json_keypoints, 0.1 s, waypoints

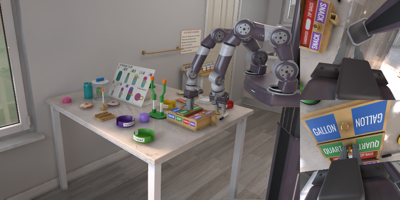R 458 -160 973, 1 0 -100, -71 -71 -1, 17. L 309 38 1032, -25 -33 -91, -81 59 1, 31. Base. Camera 669 1447 1555, 3 -95 -32, -100 -3 0
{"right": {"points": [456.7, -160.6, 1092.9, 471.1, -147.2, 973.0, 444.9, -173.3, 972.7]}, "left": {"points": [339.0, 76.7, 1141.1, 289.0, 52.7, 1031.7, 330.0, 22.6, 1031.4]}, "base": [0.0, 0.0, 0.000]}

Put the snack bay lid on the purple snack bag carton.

{"right": {"points": [456.2, -161.1, 1087.6, 476.8, -141.7, 967.9, 438.6, -179.8, 967.3]}, "left": {"points": [339.1, 76.4, 1141.1, 289.3, 52.5, 1031.5, 330.3, 22.4, 1031.3]}, "base": [0.9, 0.1, 0.000]}
